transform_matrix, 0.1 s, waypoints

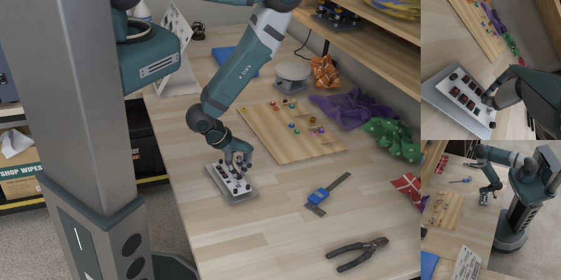R 271 -186 42, -9 -16 -98, 88 -48 0, 1, tips 17 35 124, 17 57 126, 7 45 63. Base. Camera -430 -616 761, 64 49 -59, 62 -79 2
matrix: 0.469 0.879 -0.088 0.271 0.863 -0.478 -0.164 -0.186 -0.186 0.001 -0.983 0.042; gripper: 0.001; thumb: 0.017 0.035 0.124; index: 0.017 0.057 0.126; middle: 0.007 0.045 0.063
base: 0.000 0.000 0.000

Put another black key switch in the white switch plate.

matrix: 0.471 0.878 -0.090 0.271 0.862 -0.479 -0.166 -0.186 -0.189 0.000 -0.982 0.040; gripper: 0.000; thumb: 0.018 0.045 0.121; index: 0.018 0.046 0.122
